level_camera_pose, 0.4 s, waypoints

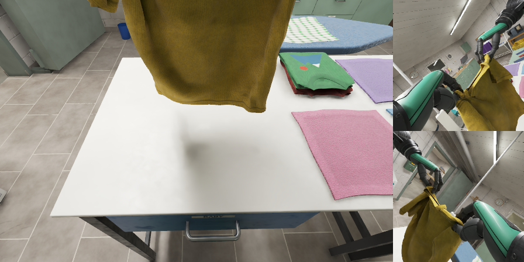R 89 -73 278, -41 81 42, -55 -59 59, 0, tips 18 45 122, 23 60 126, 4 58 125, -13 52 122, -27 54 109. L -93 -75 278, 40 80 44, -55 59 -59, 0, tips 8 -52 118, 21 -55 125, 4 -62 127, -13 -52 122, -28 -54 109. Base. Head 0 42. Camera 1282, 0 76 65, 100 0 0
R522482319459581542445441559000t500500500i500500500m500500500r500500500l500500500 L477481319540580544445559441000t500500500i500500500m500500500r500500500l500500500 B500500500 E500500

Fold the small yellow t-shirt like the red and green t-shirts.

R522486307463586536439449561000t502530482i497477490m501489495 L477485306536585538440552439000t510478487i499519491m501514494r500499500
